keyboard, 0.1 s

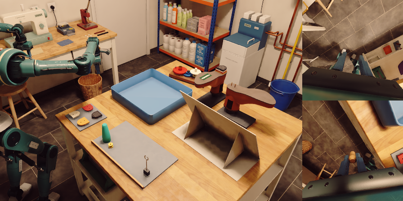R -360 863 1488, 0 100 0, 33 0 -94, 21. L -861 823 1594, -1 100 0, 100 1 -6, 38. Base. Camera 985, 0 60 80, 100 0 0

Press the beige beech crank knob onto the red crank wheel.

R> a8 r1 w22 x21
